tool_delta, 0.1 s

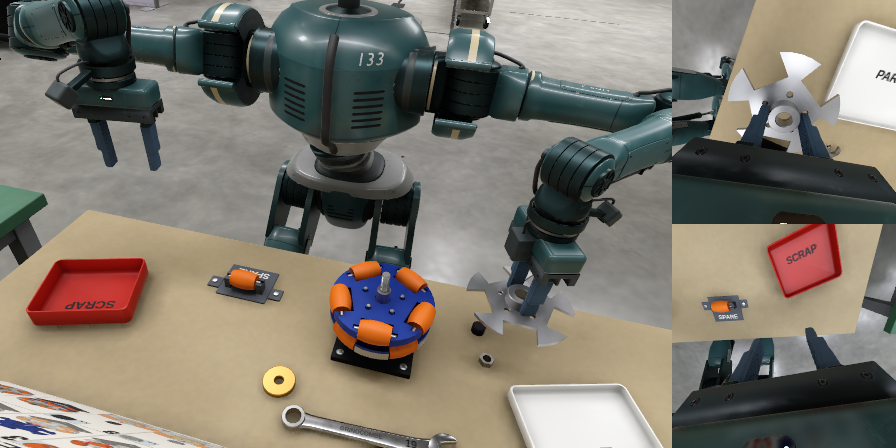R -298 350 601, 0 100 0, -100 0 8, 58. L 290 458 446, 0 100 0, 4 0 -100, 41. Base. Camera 1369, 3 61 79, 100 -5 0

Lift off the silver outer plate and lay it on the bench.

R500500500 L537502534500501501488 B500500500
